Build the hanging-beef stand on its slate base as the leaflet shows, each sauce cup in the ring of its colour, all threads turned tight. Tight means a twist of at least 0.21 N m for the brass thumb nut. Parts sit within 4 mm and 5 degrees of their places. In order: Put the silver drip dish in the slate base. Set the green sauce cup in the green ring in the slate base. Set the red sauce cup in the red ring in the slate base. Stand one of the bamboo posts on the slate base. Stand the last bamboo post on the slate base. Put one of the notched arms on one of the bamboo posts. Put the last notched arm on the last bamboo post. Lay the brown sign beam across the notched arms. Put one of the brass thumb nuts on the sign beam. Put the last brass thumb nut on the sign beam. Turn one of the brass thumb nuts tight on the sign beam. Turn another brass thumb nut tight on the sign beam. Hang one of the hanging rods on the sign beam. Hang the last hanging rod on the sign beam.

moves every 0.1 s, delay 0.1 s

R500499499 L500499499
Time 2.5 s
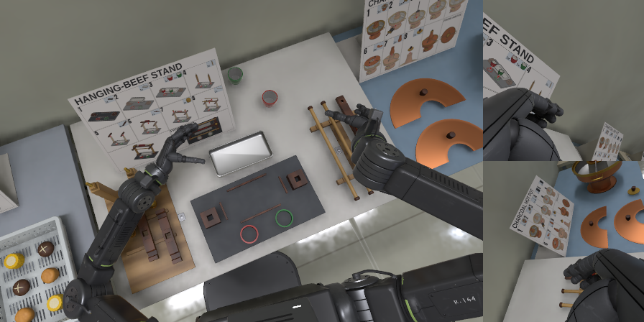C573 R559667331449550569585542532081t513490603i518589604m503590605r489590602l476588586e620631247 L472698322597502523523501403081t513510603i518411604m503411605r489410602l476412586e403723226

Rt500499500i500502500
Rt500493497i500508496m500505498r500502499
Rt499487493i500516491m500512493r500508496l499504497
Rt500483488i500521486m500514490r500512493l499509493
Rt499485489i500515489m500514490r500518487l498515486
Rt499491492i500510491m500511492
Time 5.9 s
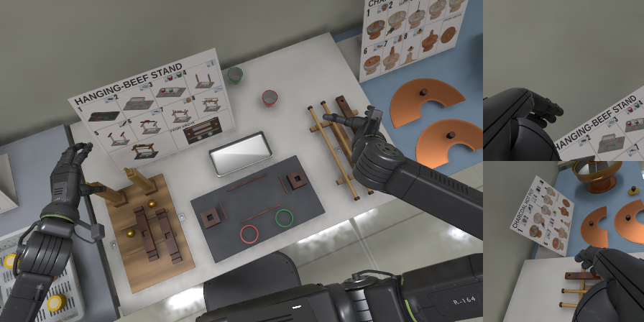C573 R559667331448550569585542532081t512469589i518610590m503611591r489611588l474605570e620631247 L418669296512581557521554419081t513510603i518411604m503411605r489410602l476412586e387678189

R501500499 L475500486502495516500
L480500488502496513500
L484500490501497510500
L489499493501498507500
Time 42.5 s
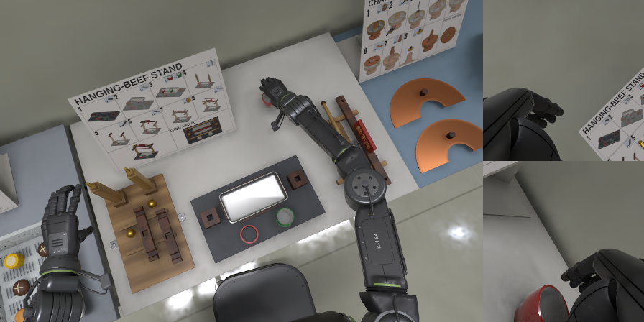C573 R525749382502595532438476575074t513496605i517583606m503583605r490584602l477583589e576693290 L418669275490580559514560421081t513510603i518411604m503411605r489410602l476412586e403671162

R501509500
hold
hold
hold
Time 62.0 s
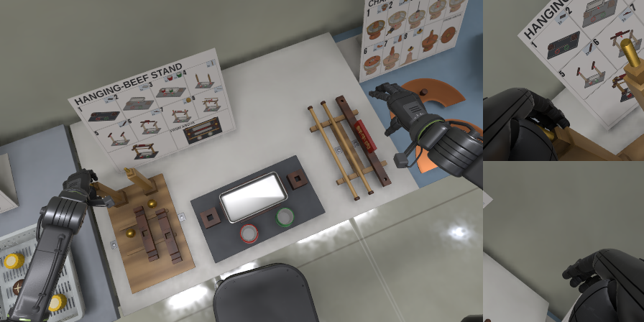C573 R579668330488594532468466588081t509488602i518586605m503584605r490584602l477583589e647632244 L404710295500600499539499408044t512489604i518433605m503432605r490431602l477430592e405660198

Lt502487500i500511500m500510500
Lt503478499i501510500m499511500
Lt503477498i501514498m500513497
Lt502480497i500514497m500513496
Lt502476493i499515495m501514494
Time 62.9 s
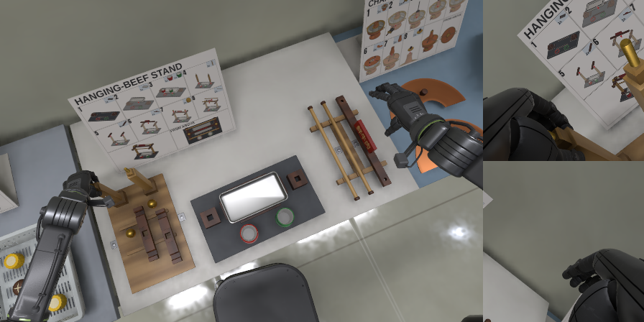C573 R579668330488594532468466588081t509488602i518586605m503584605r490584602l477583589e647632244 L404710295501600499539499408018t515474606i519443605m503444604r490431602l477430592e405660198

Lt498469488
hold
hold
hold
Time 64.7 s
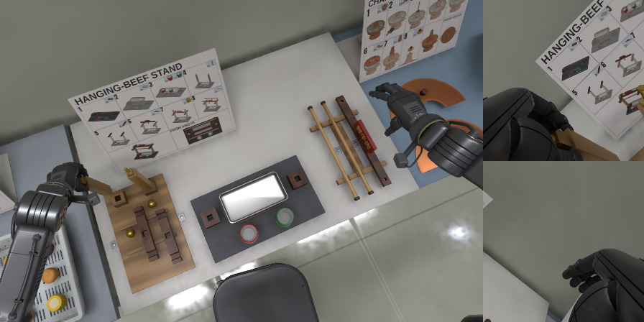C573 R579668330488594532468466588081t509488602i518586605m503584605r490584602l477583589e647632244 L406690294500600499528499404018t512474606i519444605m503444604r490431602l477430592e402652198

L533488491499524500500
L535494491499525500500
L538497491499525500500
L542499490499525500500
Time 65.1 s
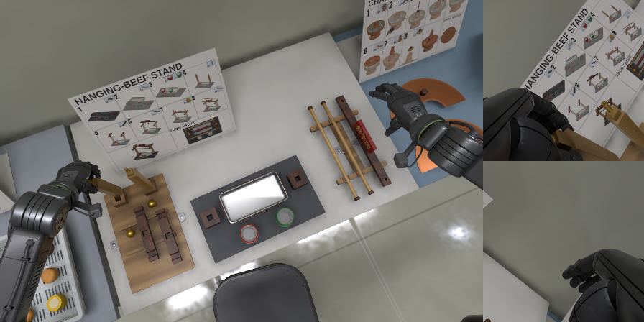C573 R579668330488594532468466588081t509488602i518586605m503584605r490584602l477583589e647632244 L416686292499600498505498400018t512474606i519444605m503444604r490431602l477430592e401650197

L545500489499525500500
L547500488499525500500
L548500488499525500500
L546501489498525500500
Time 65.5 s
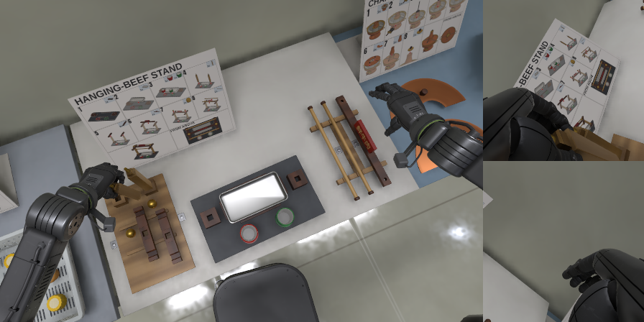C573 R579668331488594532468466588081t509488602i518586605m503584605r490584602l477583589e647632244 L429685290498600497477497403018t512474606i519444605m503444604r490431602l477430592e402651198

L544502489498525500500
L541503490498525499500
L539504491499525499500
L541507490499525500500
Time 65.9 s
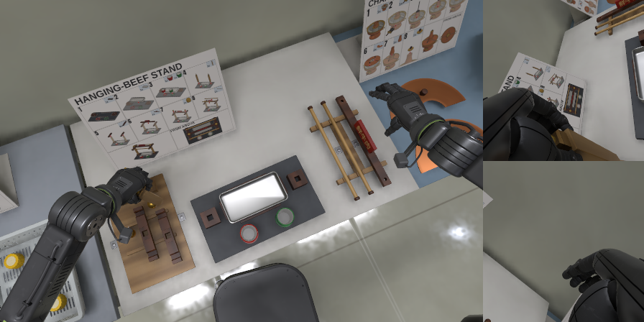C573 R579668331488594532468466588081t509488602i518586605m503584605r490584602l477583589e647632244 L446686286496600496448495415018t512474606i519444605m503444604r490431602l477430592e403654203

L544511489499525500500
L546515488499524500500
L546517488499524500500
L542519489499522500500e513513520
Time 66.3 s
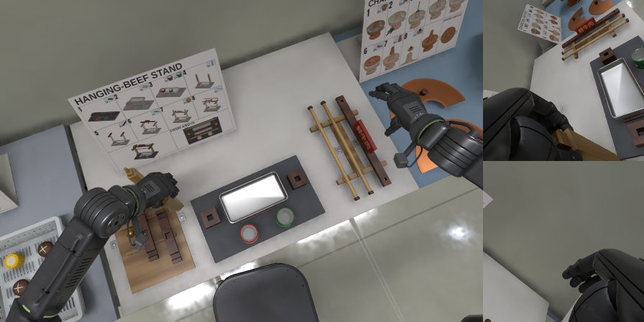C573 R579668330488594532468466588081t509488602i518586605m503584605r490584602l477583589e647632244 L460690283495600496426494433018t512474606i519444605m503444604r490431602l477430592e407659209

L537518491499521500500e511508519
L530516492499518500500e508502517
L525514493499515500500e507502515
L520512494500512500500
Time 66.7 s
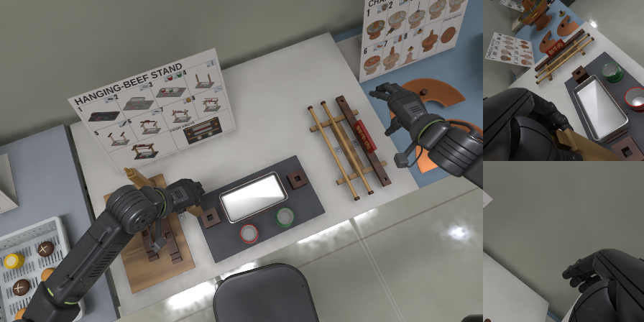C573 R579668331488594532468466588081t509488602i518586605m503584605r490584602l477583589e647632244 L472696281494600496413493451018t512474606i519444605m503444604r490431602l477430592e410661214

L515509495500510500500
L510505497
hold
hold
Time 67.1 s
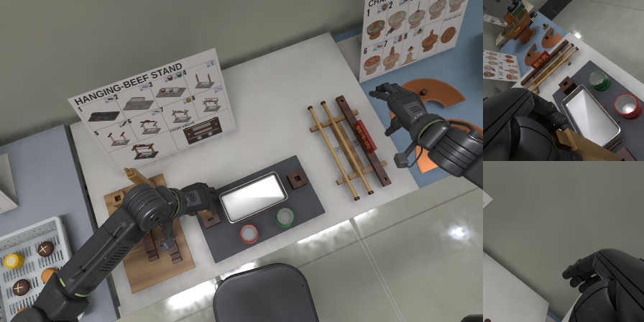C573 R580668331488594532468466588081t509488602i518586605m503584605r490584602l477583589e647632244 L476699280493600497408492460018t512474606i519444605m503444604r490431602l477430592e411662217

hold
hold
L499501499499499500500
L499502499498497500500
L500504499497495500500
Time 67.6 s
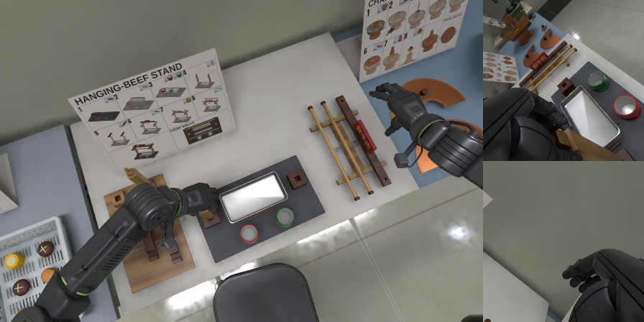C573 R579668331488594532468466588081t509488602i518586605m503584605r490584602l477583589e647632244 L477700280493600496409492460018t512474606i519444605m503444604r490431602l477430592e412662217

L500505499
L500506499
L499507499
L500507499
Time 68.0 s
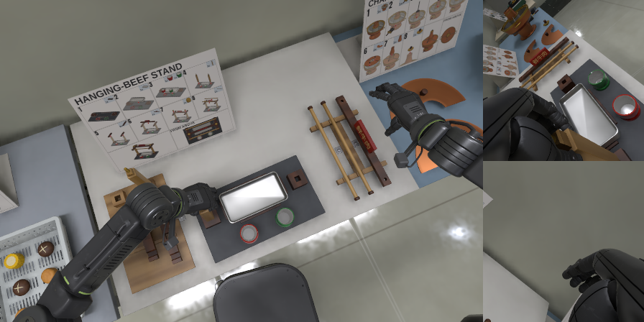C573 R579668331488594532468466588081t509488602i518586605m503584605r490584602l477583589e647632244 L477702280493600494410491457018t512474606i519444605m503444604r490431602l477430592e412663217

L500507499
L500506499
L500506499
L500506499
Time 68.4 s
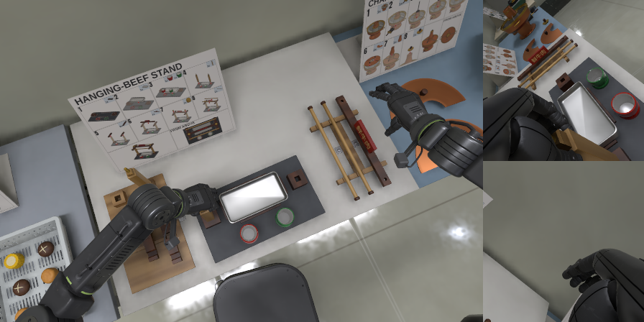C573 R579668331488594532468466588081t509488602i518586605m503584605r490584602l477583589e647632244 L477704280493600494410491457018t512474606i519444605m503444604r490431602l477430592e412664216

L500507499
L499507499
L499507498
L499507498
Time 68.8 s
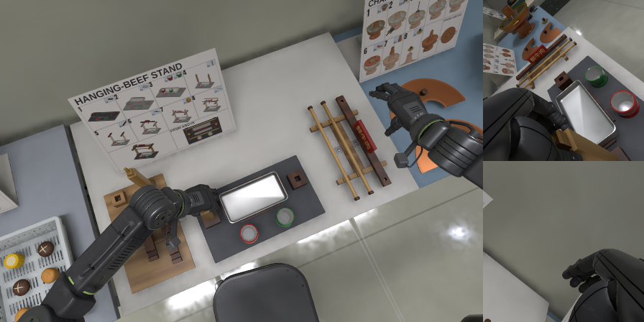C573 R579668331488594532468466588081t509488602i518586605m503584605r490584602l477583589e647632244 L477706280493600494410491457018t512474606i519444605m503444604r490431602l477430592e413665216

L500507498
L500505499
hold
hold
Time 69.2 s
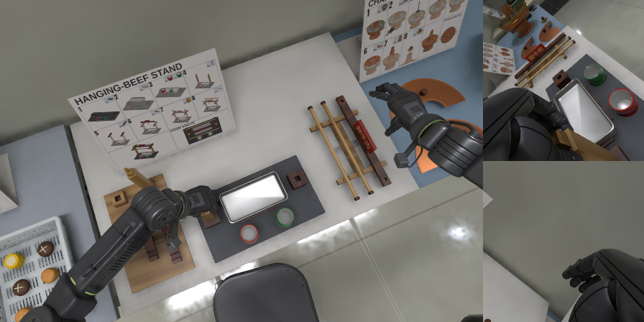C573 R580668330488594532468466588081t509488602i518586605m503584605r490584602l477583589e647632244 L477709280493600494410491457018t512474606i519444605m503444604r490431602l477430592e413666216

hold
Lt496502498i500489500m500490500
Lt494520498m500491499
Lt495521498i499489500
Lt496523497i500488499m501490499
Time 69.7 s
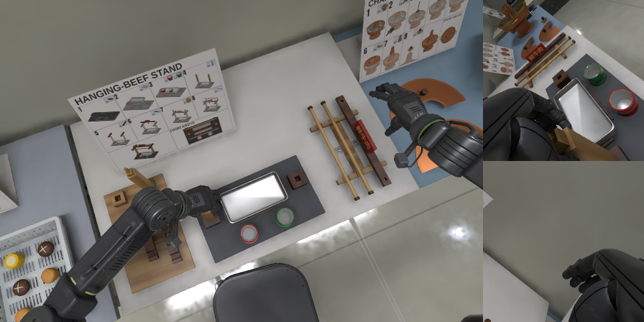C573 R580668331488594532468466588081t509488602i518586605m503584605r490584602l477583589e647632244 L477709280493600494410491457034t508482605i519435605m503436603r490431602l477430592e413666216

Lt498510498i500495500m500494501
Lt498499499i500499500m500497502
L500500499t499494500
Lt500493500i499503500
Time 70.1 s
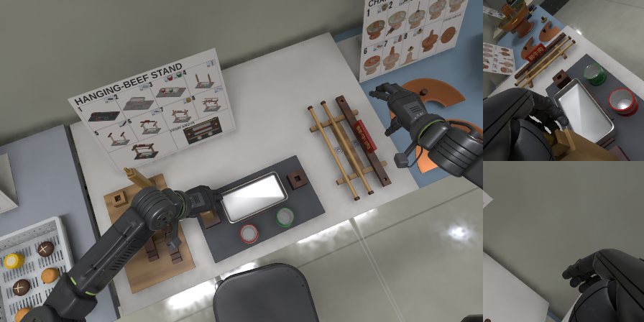C573 R580668331488594532468466588081t509488602i518586605m503584605r490584602l477583589e647632244 L477709280493600494410491457051t505494603i518430605m503430604r490431602l477430592e413666216

hold
hold
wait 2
L500492499
L500483499
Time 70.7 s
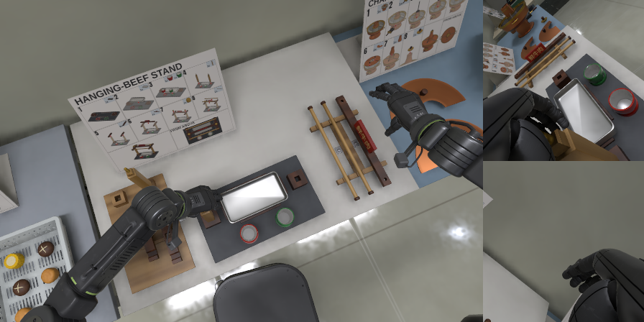C573 R579668331488594532468466588081t509488602i518586605m503584605r490584602l477583589e647632244 L477709280493600494410491457046t506489603i517431605m503431605r490431602l477430592e413666216

L500470500
L500460500e494479509
L498450502e491465513
L495445504500498500500e488454513
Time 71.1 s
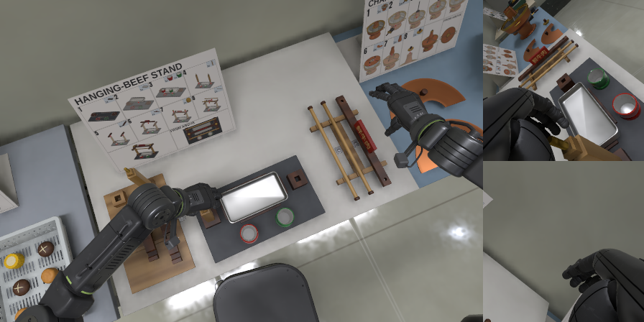C573 R579668331488594532468466588081t509488602i518586605m503584605r490584602l477583589e647632244 L477701280493600494410491457046t506489603i517431605m503431605r490431602l477430592e412663217

L490456506500492500500e487457506
L484473507501484500500
L479488508501479500500
L475496510502476500500
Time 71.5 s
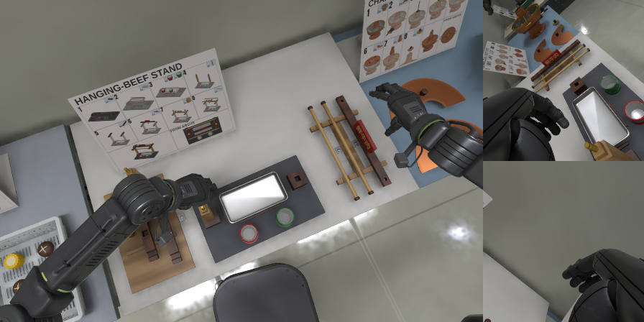C573 R580668331488594532468466588081t509488602i518586605m503584605r490584602l477583589e647632244 L474687282493600494414491450046t506489603i517431605m503431605r490431602l477430592e408650219

L472499512502475500500
L471501513502475500500
L471501513502475500500
L471501513502475500500
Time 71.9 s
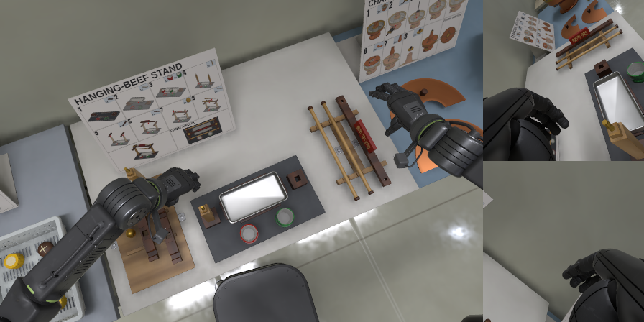C573 R579668330488594532468466588081t509488602i518586605m503584605r490584602l477583589e647632244 L465686287496600494433492426046t506489603i517431605m503431605r490431602l477430592e405648214

L471501512502475500500
L471501512502475500500
L471501512502476500500
L471501513502476500500
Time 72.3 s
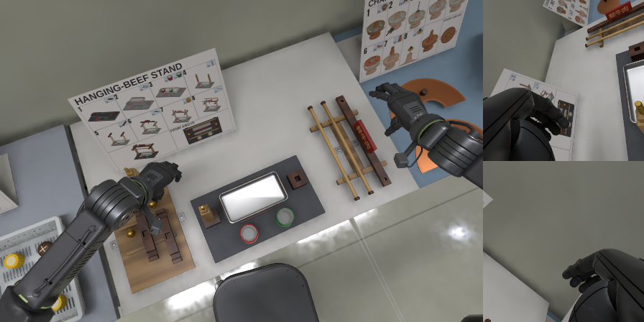C573 R579668330488594532468466588081t509488602i518586605m503584605r490584602l477583589e647632244 L455687291498600494456494410046t506489603i517431605m503431605r490431602l477430592e404647211

L471501513503476500500
L471501513503475501500
L472501512502475501500
L472501512502475501500
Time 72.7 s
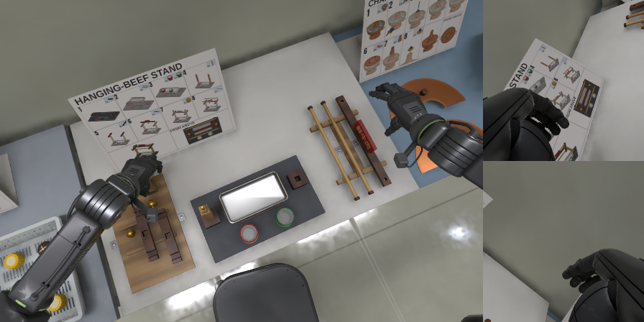C573 R579668331488594532468466588081t509488602i518586605m503584605r490584602l477583589e647632244 L446687296499600496482496402046t506489603i517431605m503431605r490431602l477430592e404648210

L472501512502475500500
L472500512502476500500
L474500511502477500500e502499506
L476500510502479501500
